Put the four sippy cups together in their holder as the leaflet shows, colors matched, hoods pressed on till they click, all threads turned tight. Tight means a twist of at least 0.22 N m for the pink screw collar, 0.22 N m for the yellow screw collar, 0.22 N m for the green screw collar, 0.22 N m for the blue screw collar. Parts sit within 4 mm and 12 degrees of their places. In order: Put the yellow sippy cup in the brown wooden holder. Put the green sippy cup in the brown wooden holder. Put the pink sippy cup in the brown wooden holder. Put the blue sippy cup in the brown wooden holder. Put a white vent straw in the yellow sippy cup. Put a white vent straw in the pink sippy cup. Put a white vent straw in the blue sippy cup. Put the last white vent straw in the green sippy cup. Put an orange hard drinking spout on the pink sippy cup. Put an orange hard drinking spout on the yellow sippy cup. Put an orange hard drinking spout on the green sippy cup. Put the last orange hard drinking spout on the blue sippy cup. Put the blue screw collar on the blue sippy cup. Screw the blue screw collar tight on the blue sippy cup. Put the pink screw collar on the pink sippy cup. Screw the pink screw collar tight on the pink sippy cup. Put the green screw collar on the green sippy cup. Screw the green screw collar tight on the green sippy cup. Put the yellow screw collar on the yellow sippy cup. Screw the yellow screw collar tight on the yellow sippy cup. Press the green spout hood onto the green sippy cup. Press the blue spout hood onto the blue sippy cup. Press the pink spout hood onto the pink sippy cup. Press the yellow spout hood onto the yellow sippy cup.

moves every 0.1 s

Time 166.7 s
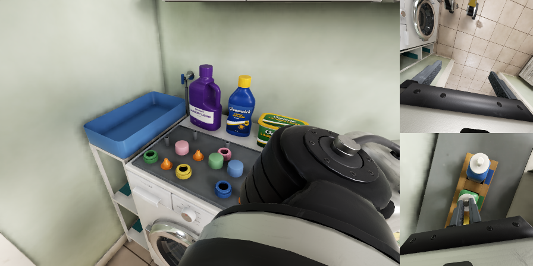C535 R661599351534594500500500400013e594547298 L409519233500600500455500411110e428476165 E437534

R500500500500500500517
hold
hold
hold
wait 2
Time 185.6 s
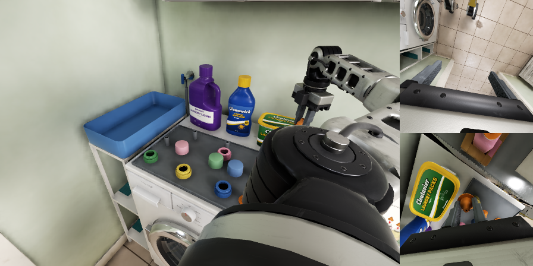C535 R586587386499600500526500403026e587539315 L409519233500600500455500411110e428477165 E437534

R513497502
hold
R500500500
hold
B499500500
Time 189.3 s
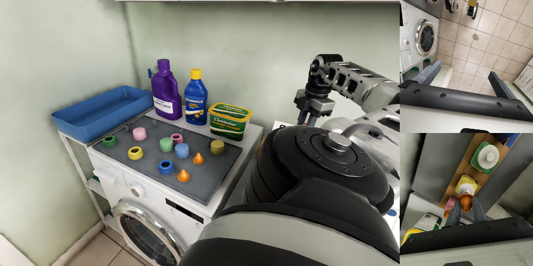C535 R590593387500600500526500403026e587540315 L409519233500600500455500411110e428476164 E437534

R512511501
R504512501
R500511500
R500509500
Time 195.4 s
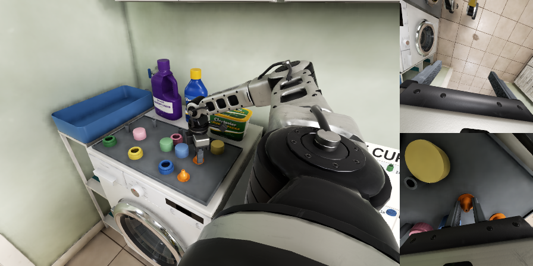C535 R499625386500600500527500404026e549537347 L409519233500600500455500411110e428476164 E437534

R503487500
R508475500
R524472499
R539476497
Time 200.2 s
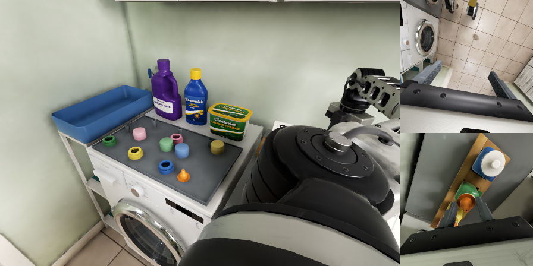C535 R612599376500600500526500403044e591542307 L409519233500600500455500411110e428476164 E437534

R498476500
R490470501500499500500
R479473502500498500500
R463485504500496500500
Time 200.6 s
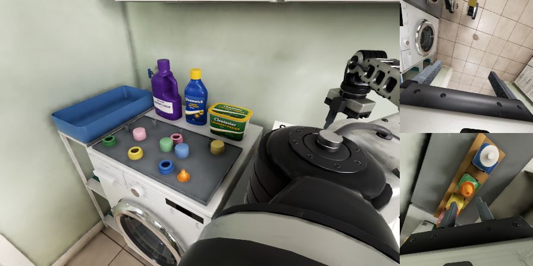C535 R606587377500600500528500404044e592536306 L409519233500600500455500411110e428476165 E437534

R451499505500494500500e501502499
R445507506500493500500e499507503 Le500500500
R444509506500493500500e497506506
R445509506500494501500e495506510
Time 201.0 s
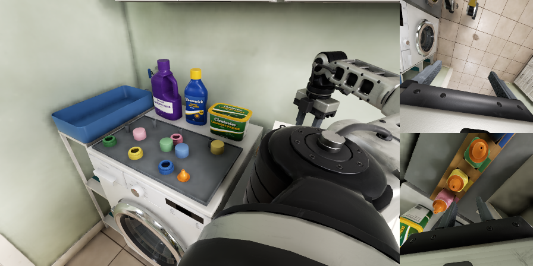C535 R585589379501600501536500407044e591537307 L409518233500600500455500411110e428476164 E437534

R445511505499494501500
R445511505499493500500
R445512505500493500500
R445512503500494501500e489505518
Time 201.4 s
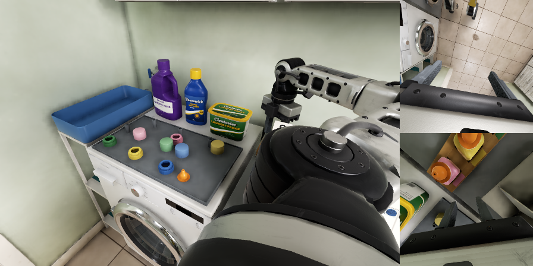C535 R562594381501600500545500411044e588538314 L409519233500600500455500411110e428476164 E437534

R445512500500494501500e487505520
R446512497500493501500e487502519
R446513494500493500500e486500519
R446512491500493500500e484500520
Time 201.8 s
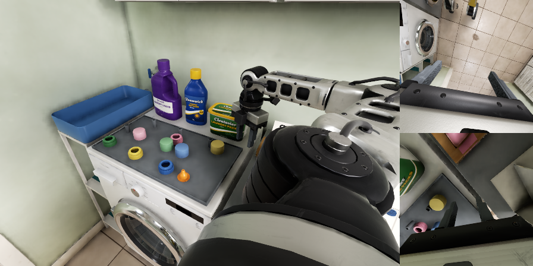C535 R535601380500600500555500416044e582540323 L409519233500600500455500411110e428477164 E437534

R447512488500494500500
R448512486500494501500
R448512484500493501500
R447512484500493500500
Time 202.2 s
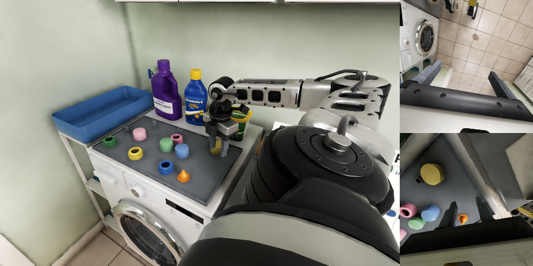C535 R513606373500600500563500422044e573539332 L409519233500600500455500411110e428477164 E437534

R448512484500494500500
R449512484500494500500
R452511485500494501500
R463508488500495501500
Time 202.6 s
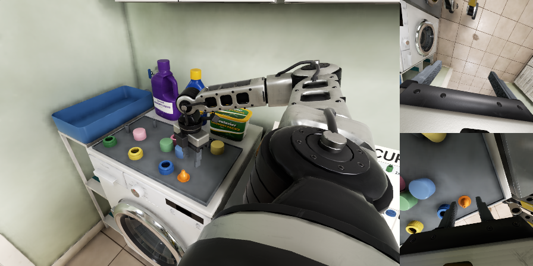C535 R492611367500600500569500428044e558536343 L409519233500600500455500411110e428476164 E437534

R476505493
R488503496500499500500
R495501498499499500500
hold
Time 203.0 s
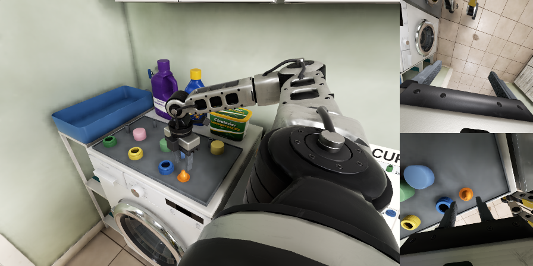C535 R487612365500600500570500429044e553536345 L409519233500600500455500411110e428476164 E437534

hold
hold
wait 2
R499508500
R499517500501500500500
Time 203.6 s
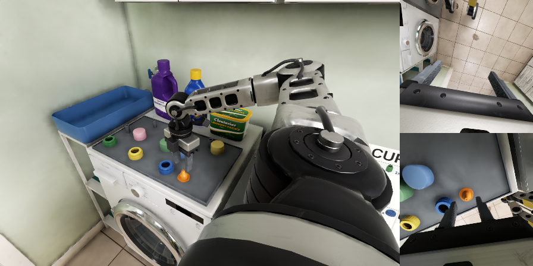C535 R486614365500600500571500429044e552536346 L409519233500600500455500411110e428477164 E437534

R500524499
R500526499
R500523500
R500517500
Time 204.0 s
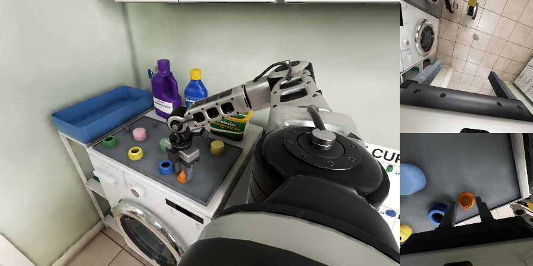C535 R486624365500600500571500429044e549537347 L409519233500600500455500411110e428476164 E437534

R500509499
hold
hold
R500500500500500500478
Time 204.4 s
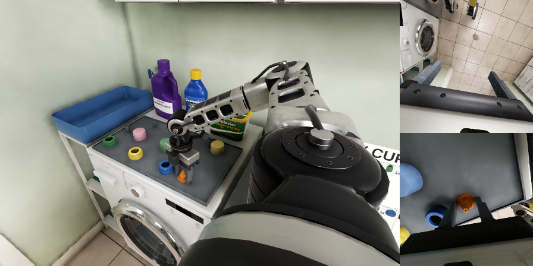C535 R486626365500600500571500429044e548537347 L409519233500600500455500411110e428477164 E437534

hold
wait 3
R500499500500500500495
hold
hold
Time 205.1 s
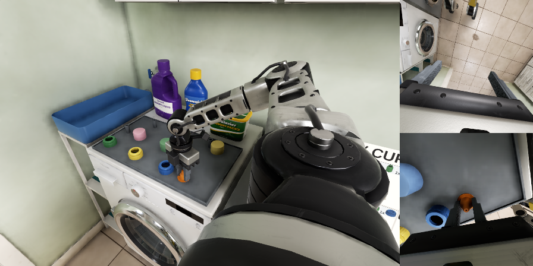C535 R486626365500600500571500429026e548537347 L409519233500600500455500411110e428477164 E437534

hold
R503488501
R508476504499499500500
R520472510
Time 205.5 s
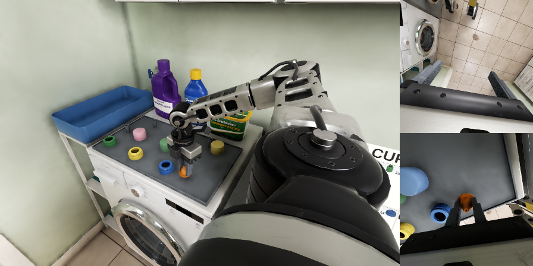C535 R489619366500600500571500430026e551537346 L409519233500600500455500411110e428477164 E437534

R534475515500498500500e533502483
R543479520500498500500e536504480
R546482521500497500500e532505480
R546483522500497500500e527505481
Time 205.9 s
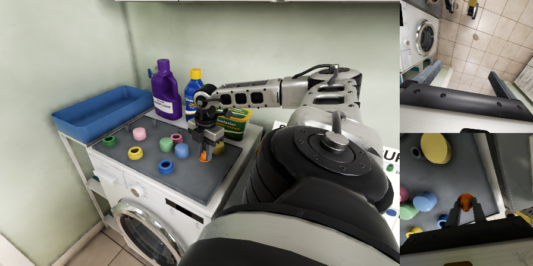C535 R507610374499600500574500432026e565537338 L409519233500600500455500411110e428476164 E437534

R547483522500498500500
R547482522500498500500
R547482522500497499500
R547482522500497499500
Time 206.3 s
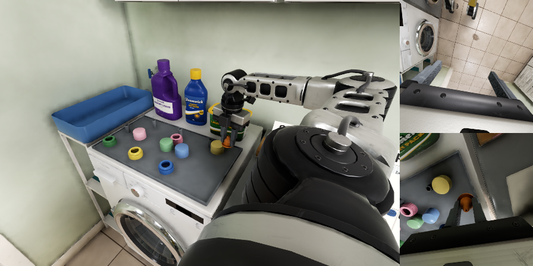C535 R527602384499600499576500435026e574539331 L409519233500600500455500411110e428476164 E437534

R547483522500498499500
R547483522501498500500e507503493
R547482520501497500500
R548481516500497499500
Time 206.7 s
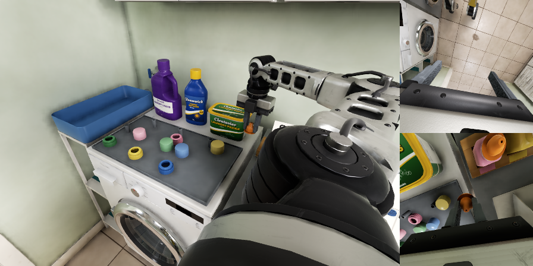C535 R547594393499600500579501438026e578539328 L409519233500600500455500411110e428476164 E437534

R550482511500497499500
R550485500e511501487
R550488488501498500500
R550493482500497500500
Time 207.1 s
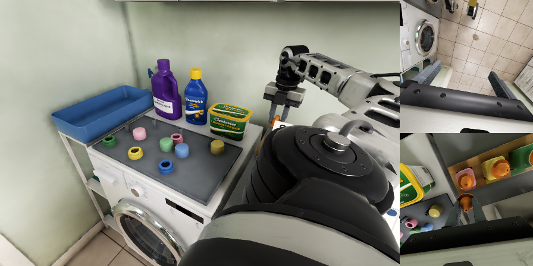C535 R569588391499600500581501441026e582539322 L409519233500600500455500411110e428476164 E437534

R550496480500497499500
R550498480500497499500e515500475
R550500479500497500500e513503476
R551500479500497500500e511501479
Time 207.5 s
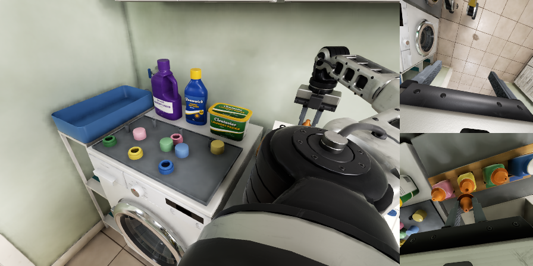C535 R591587382499600500583501445026e589538312 L409519233500600500455500411110e428476164 E437534

R551500479e509498482
R550500479500498499500e507499484
R550502479500497500500
R549505480500497500500
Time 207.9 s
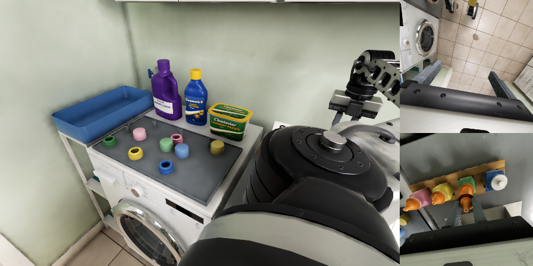C535 R613588373499600500585501448026e592538305 L409519233500600500455500411110e428476164 E437534

R546506482500498499500
R533509487500498499500
R519512492
R508509497
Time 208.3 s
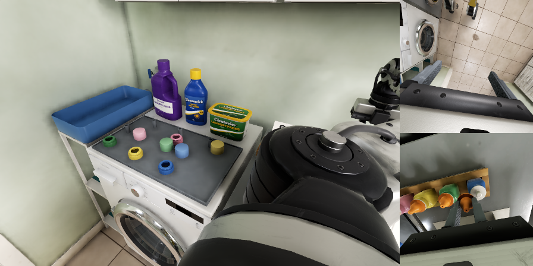C535 R625592369500600500587500450026e593538304 L409519233500600500455500411110e428476164 E437534

R503504499
R501502500
hold
R500500500
hold
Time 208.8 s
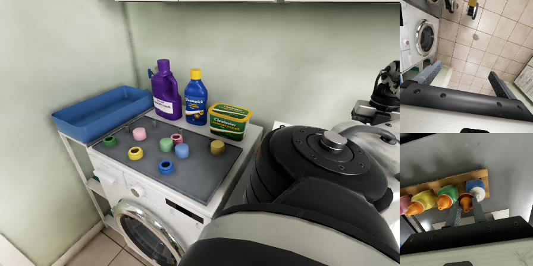C535 R626593368500600500587500450026e593539304 L409519233500600500455500411110e428476164 E437534

hold
R507501496
R514502492
R515506491
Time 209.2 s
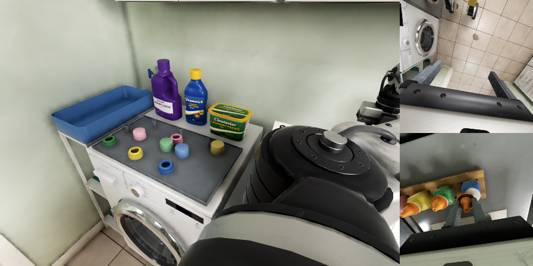C535 R628593367500600500587500450026e593539304 L409519233500600500455500411110e428476164 E437534

R513510493
R507511496
R502510498
R500509499
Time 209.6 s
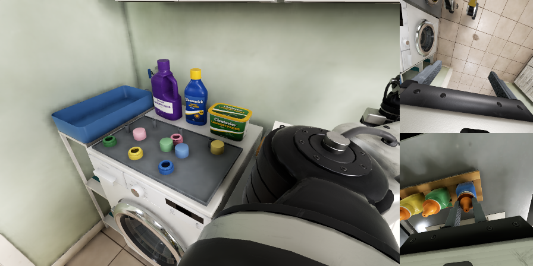C535 R632598364500600500587500450026e592540304 L409519233500600500455500411110e428476164 E437534

R500507500
R501504500
hold
R500500500
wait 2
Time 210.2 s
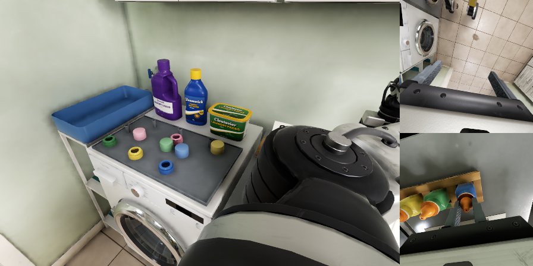C535 R632600364500600500587500450026e592541304 L409519233500600500455500411110e428476164 E437534

hold
R500500500500500500518
hold
hold
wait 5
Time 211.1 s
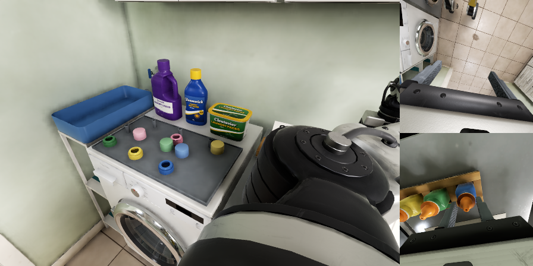C535 R632600364500600500587500450044e592541304 L409519233500600500455500411110e428476164 E437534

R500488500
R498476500e502492498
R489470502
R478473504500499500500
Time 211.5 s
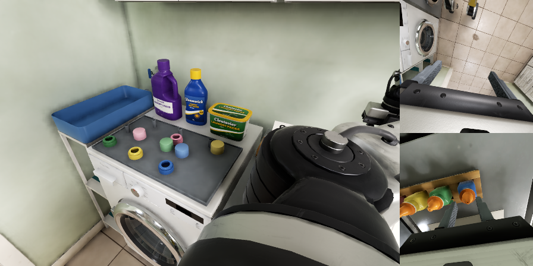C535 R631593365500600500587500450044e593538303 L409519233500600500455500411110e428476164 E437534

R464486508500498500500
R452501510500497500503
R446508512
R445509512500498501500e499511500
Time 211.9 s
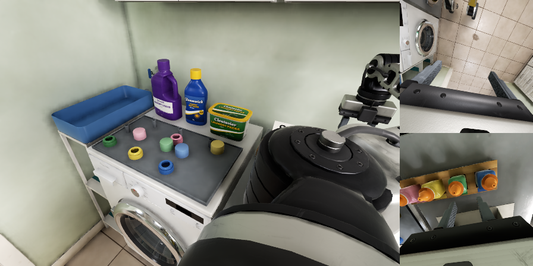C535 R611589369501600500588499453047e595538298 L409519233500600500455500411110e428476164 E437534

R445510512499497501500
R445510512500497501504
R445510512500498501500
R446509511500498501500e494506517
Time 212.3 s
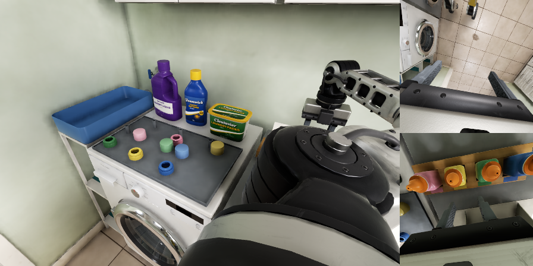C535 R588594374500600500590500456051e593542302 L409520233500600500455500411110e428477164 E437534

R446510512500497500500e492508519
R446510512500497500505e490506522
R446509511500497501500e488502525
R445509510500497501500e487502524
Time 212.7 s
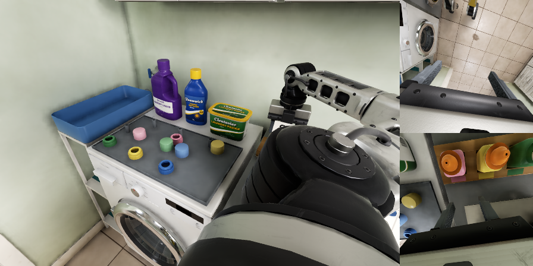C535 R565597379500600500592500460056e589543311 L409519233500600500455500411110e428476164 E437534

R445509509e485502525
R445509507500498500505e483498527
R445510504500497500500e482498526
R446510501500497500503e480497526
